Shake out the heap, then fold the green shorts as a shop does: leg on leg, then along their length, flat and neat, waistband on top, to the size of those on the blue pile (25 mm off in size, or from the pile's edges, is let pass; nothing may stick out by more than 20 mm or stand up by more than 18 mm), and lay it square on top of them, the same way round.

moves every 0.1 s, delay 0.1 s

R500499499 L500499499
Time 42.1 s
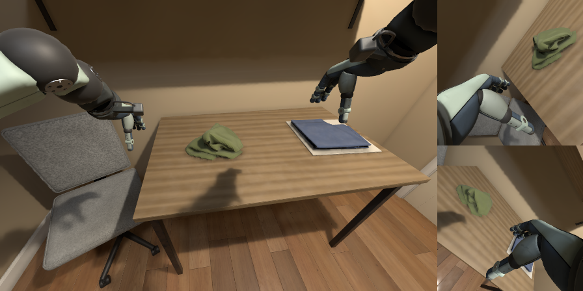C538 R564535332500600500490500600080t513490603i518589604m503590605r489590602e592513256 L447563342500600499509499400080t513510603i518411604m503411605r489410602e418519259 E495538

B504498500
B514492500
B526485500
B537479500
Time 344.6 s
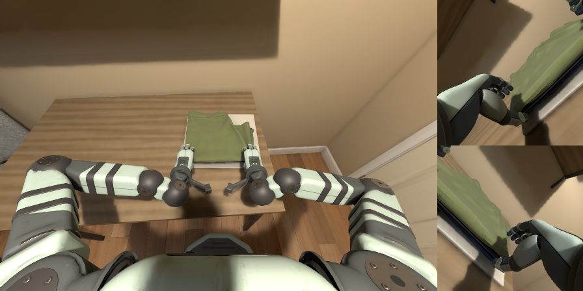C555 R531632329499591542500458591053t512506604i518572605m503572605r489572602e606610278 L480632327500591542501542409053t512494605i517428605m503428605r489427602e403594287 E500555

R503487499490499500500 L496487500489500501500
R505486500490500500500 L495487501490500501500
R506486501491500499500e475523496 L494485502491500500500
R507485503492500499500e479510508 L493483504492500500500
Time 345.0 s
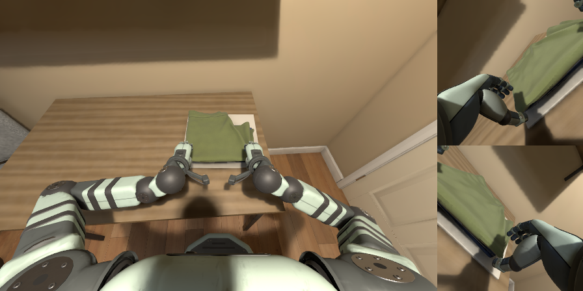C555 R532626328499596527500473596053t512506604i518572605m503572605r489572602e596625270 L478627327500596527501527404053t512494605i517428605m503428605r489427602e406608281 E500555

R507483504492500499500e481503514 L493483505492501501500
R506485504493500499500e485499515 L494485504493501501500
R505489503495500500500e490497513 L495488503495500500500
R503494501497500500500e495498507 L497493501
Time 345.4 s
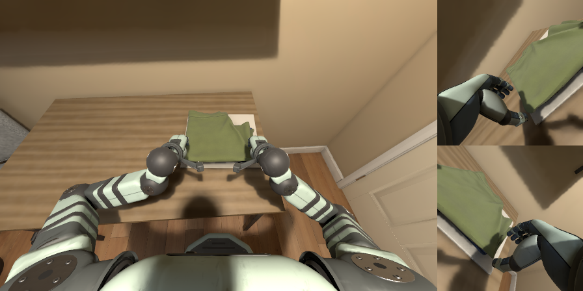C555 R535620330500599516499484599053t512506604i518572605m503572605r489572602e590626275 L475620329501599515500515401053t512494605i517428605m503428605r489427602e412611283 E500555

L499496500499500501500
hold
hold
hold
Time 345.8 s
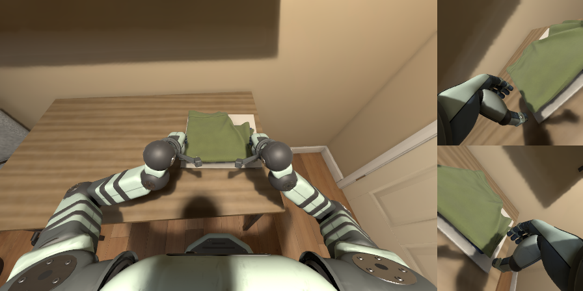C555 R536619330500599514499486599053t512506604i518572605m503572605r489572602e590625276 L474619329500599514500514401053t512494605i517428605m503428605r489427602e413611284 E500555

Le498494504
Le495484509
L501500499e494478512
Le495475514
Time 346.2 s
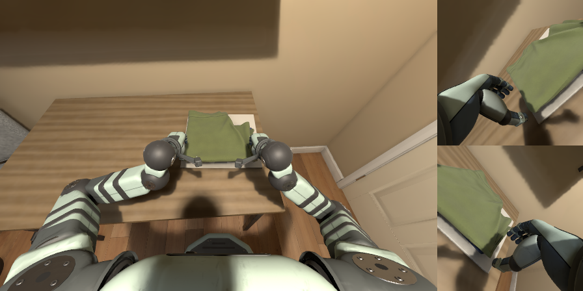C555 R536619330500599514499486599053t512506604i518572605m503572605r489572602e590625275 L474619329500599514500514401053t512494605i517428605m503428605r489427602e411605287 E500555

Le497476513
Le499476512
Le499476512
Le503475512
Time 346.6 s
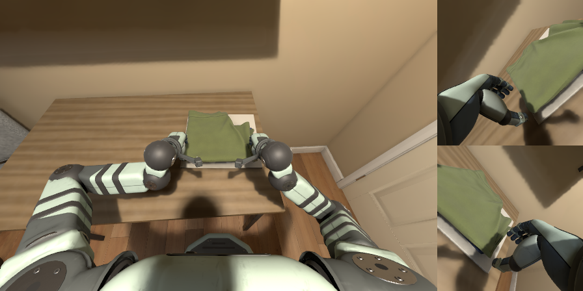C555 R536619330500599514499486599053t512506604i518572605m503572605r489572602e590625275 L474619329500599514500514401053t512494605i517428605m503428605r489427602e410594292 E500555

Le503475512
Le504478510
hold
hold
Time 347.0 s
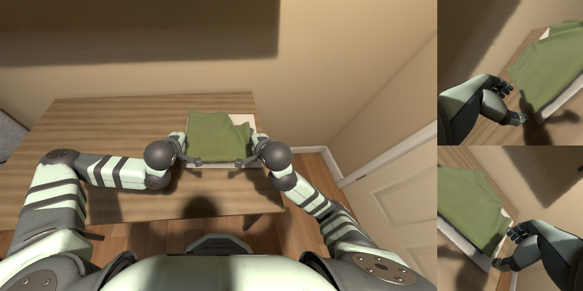C555 R536619330500599514499486599053t512506604i518572605m503572605r489572602e590625275 L474619329500599514501514401053t512494605i517428605m503428605r489427602e411585296 E500555

L500499498
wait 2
Lt504498500i500497500m500499500
Lt526484499i501487498m500490501r500497500
Lt543464489i503467489m500476501r499483499
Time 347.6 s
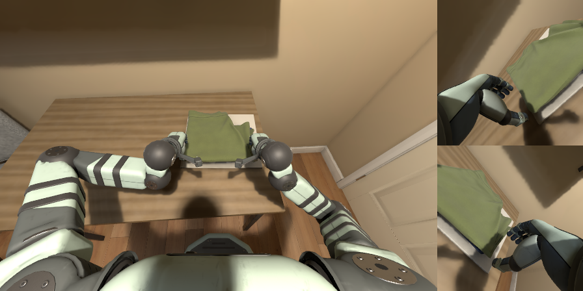C555 R536619330500599514499486599053t512506604i518572605m503572605r489572602e590625276 L474619329500599514500514401053t515492605i517426605m503427605r489427602e411585296 E500555

Lt541446473i504460481m500459492r497466492
Lt516439462i504469481m500460484r497462485
Lt491451466i502485487m500471481r497471482
Lt484472481i501495494m500485488
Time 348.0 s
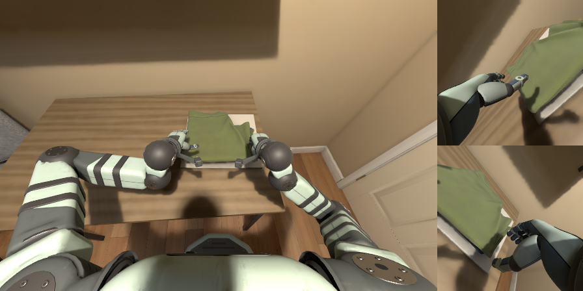C555 R536619330500599514499486599053t512506604i518572605m503572605r489572602e590625276 L474619329500599514501514401036t563431574i522384587m503382596r486389592e411585296 E500555

Lt493490493i501497496m500493493r499493493
Lt495497498r500497498
Rt504502501i500503500 Lt497499501m500498497
Rt526516499i501513498m500510501r500504500 Lt497499500m500498497r500499500
